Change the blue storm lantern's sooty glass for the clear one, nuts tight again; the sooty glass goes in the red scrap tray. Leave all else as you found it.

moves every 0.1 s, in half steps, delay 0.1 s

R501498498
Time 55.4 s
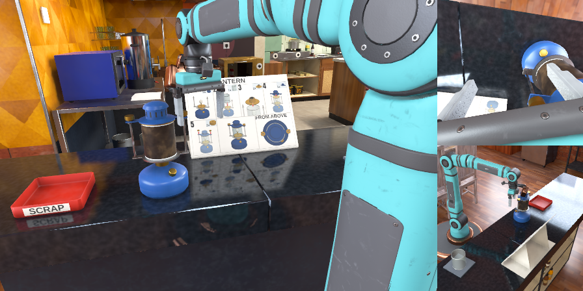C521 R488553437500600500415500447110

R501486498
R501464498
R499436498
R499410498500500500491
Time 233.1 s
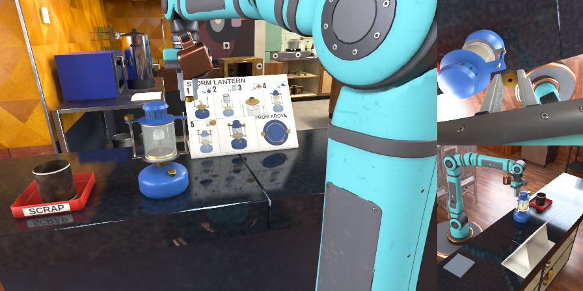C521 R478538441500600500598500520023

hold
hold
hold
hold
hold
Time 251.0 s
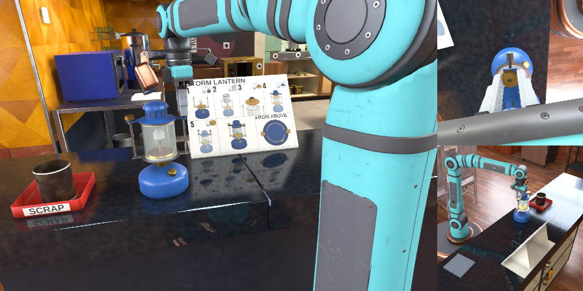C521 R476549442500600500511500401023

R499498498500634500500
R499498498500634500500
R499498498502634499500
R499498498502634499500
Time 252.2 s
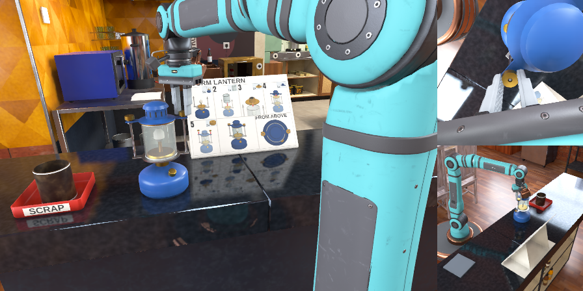C521 R476549442500600500422500563023

R501498498499634498500
R501498498500634500500
R501498498500634500500
R501498498500634500500
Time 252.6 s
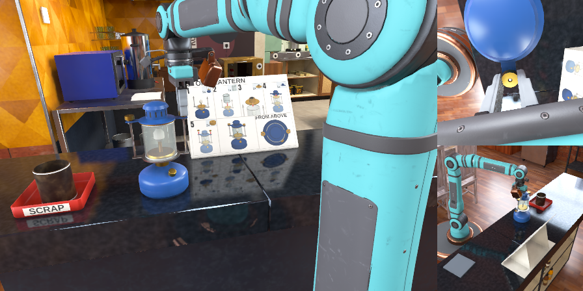C521 R476549442500600500499500600023

R501498498500634500500
R501498498500634500500
R501498498498610501500
R501498498498568501500
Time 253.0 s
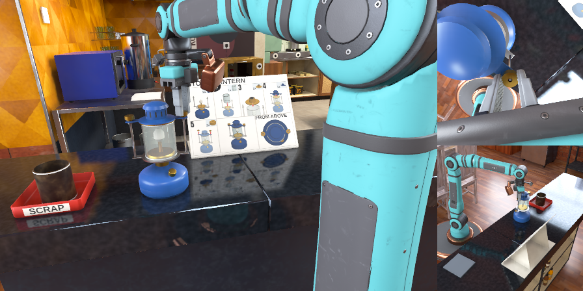C521 R476549442500600500563500578023

hold
R501498498500508500500
hold
hold
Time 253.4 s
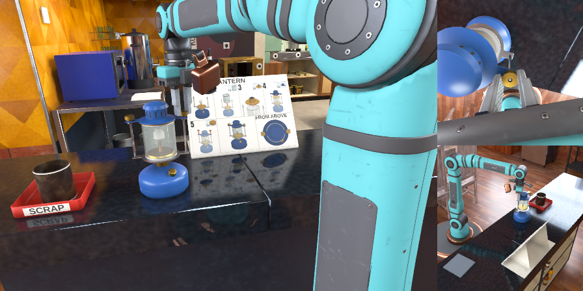C521 R476549442500600500577500564023

R501498498500500500511
hold
hold
hold
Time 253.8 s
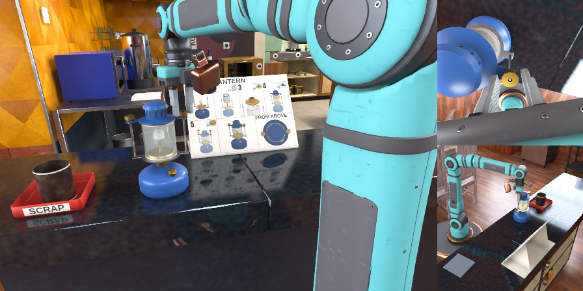C521 R476549442500600500577500563034

R499498498500492500500
R499498498500456500500
R499498498500414500500
R501498498500382500500
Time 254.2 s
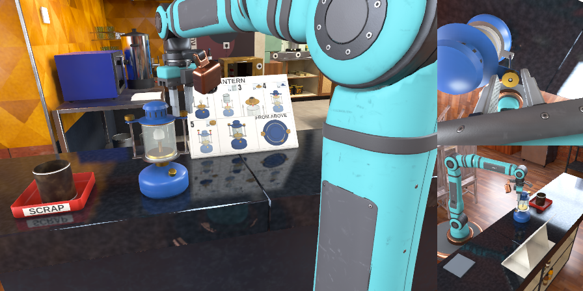C521 R476550442500600500563500578034

R501498498500370500500
R501498498500366500500
R502498499500366500500
R502498499500366500500
